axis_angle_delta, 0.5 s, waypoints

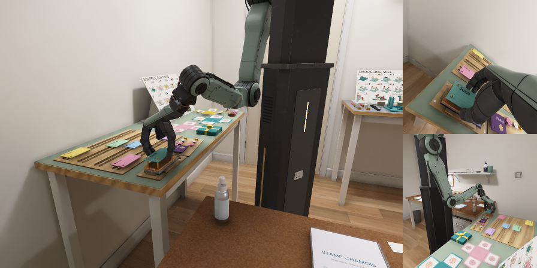R -16 498 61, -1 0 -100, 79 62 -1, 52, tips 20 21 149, 31 91 150, 8 91 149, -14 51 68. Base. Camera -705 721 342, 84 -46 -30, -49 -87 -1

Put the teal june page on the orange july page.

position: 0.0 0.0 -2.1; gripper: 3.7; thumb: 0.0 1.0 -0.2; index: -0.1 -0.4 -0.1; middle: 0.0 -0.5 -0.1; ring: 0.0 -0.1 0.1
base: 0.0 0.0 0.0
